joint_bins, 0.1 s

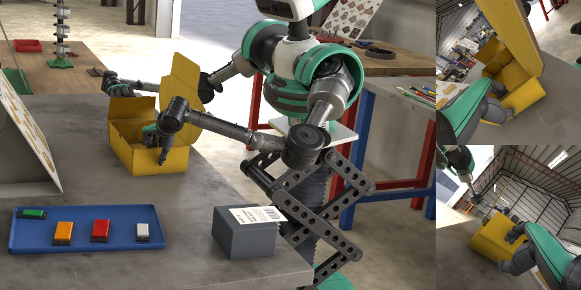R joints 49 30 -14 63 120 -95 -83, 549 -179 77, -3 76 -65, -2 65 76, 44, tips 15 16 125, 24 75 125, 7 75 125, -10 40 66, -21 39 59. L joints 62 45 -46 89 100 -76 -60, 538 142 47, 5 -14 -99, -2 99 -15, 6, tips 16 -34 124, 23 -55 125, 6 -55 125, -11 -43 55, -22 -42 51. Torso joints 181. Base. Camera 1019 1712 688, -36 -87 -34, -93 35 9

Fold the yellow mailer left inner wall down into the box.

126 124 126 137 125 136 133 120 128 128 128 128 129 128 128 129 128 128 128 128 127 128 128 128 128 128 128 128 128 128 0 128 128 128 128 128 128 128 128 128 128 128 128 128 128 128 128 128 128 128
